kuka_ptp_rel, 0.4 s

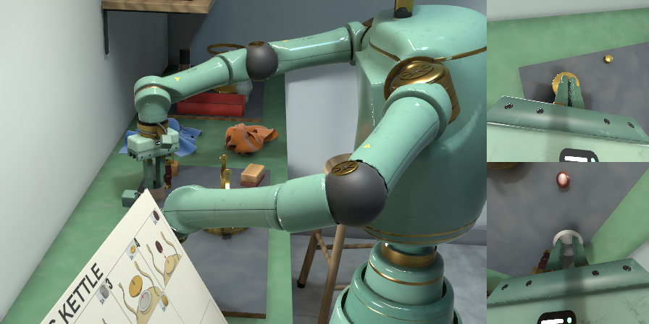R joints 90 -8 -94 35 -123 98 -119, 609 1 55, 0 0 -100, 73 68 -1, 18. L joints 75 64 -88 94 -118 35 0, 599 333 41, 59 -29 -75, -44 -90 0, 3. Torso joints 283. Base. Camera 360 1313 681, 3 -92 -39, -100 -5 4

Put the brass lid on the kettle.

R: PTP_REL {A1 1.32, A2 0.51, A3 -0.06, A4 1.22, A5 0.30, A6 1.23, A7 0.05}
R: GRIP(25.0)
L: GRIP(0.2)
